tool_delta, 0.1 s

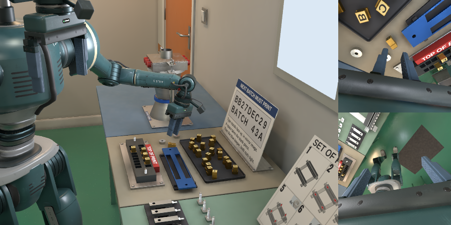R -202 228 736, 0 100 0, -46 0 -89, 110. L 18 681 1462, -26 96 -6, -62 -21 -76, 29. Base. Camera 749, 0 38 93, 100 0 0

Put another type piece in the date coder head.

R500500500 L507493503489487461500 B500500500
